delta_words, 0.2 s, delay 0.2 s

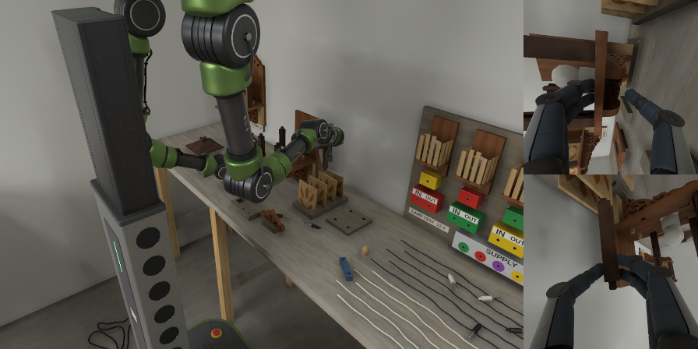R 224 637 1335, 0 59 81, -100 0 0, 13, tips 0 -15 144, 12 15 147, -12 15 146. L 2 797 1404, 80 14 58, -12 99 -9, 40, tips 0 29 146, 12 -28 147, -12 -28 146. Base. Camera 1711, -1 50 87, 100 3 0

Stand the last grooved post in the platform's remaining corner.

R left 69 up 6 away 76 ccw 27 close 13t500527486i500473487m500478490 L left 2 down 9 near 1 tipnear 1 tipleft 1 close 15t500500500i500516497m500516496 B500500500
